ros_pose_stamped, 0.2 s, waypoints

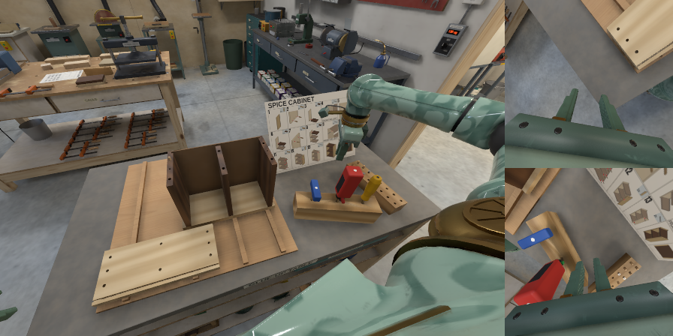R 381 -535 1056, -1 0 -100, 72 -70 -1, 18. L 428 359 1011, 40 0 -92, -84 -41 -36, 40. Base. Head -30 45. Camera 106 -41 1478, 61 -35 -71, -50 -87 0
right_pose: {position: {x: 0.3811, y: -0.5347, z: 1.0562}, orientation: {x: -0.921, y: -0.390, z: 0.007, w: 0.000}}
right_gripper: {position: 0.0180}
left_pose: {position: {x: 0.4279, y: 0.3589, z: 1.0108}, orientation: {x: -0.823, y: 0.531, z: -0.169, w: 0.110}}
left_gripper: {position: 0.0401}
base: {forward: 0.0000, left: 0.0000, turn_left: 0.000}
head: {pan: -0.525, tilt: 0.786}

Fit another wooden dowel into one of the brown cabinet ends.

right_pose: {position: {x: 0.3624, y: -0.5815, z: 1.0298}, orientation: {x: -0.921, y: -0.390, z: 0.008, w: -0.002}}
left_pose: {position: {x: 0.4279, y: 0.3588, z: 1.0107}, orientation: {x: -0.823, y: 0.531, z: -0.169, w: 0.110}}
head: {pan: -0.522, tilt: 0.785}
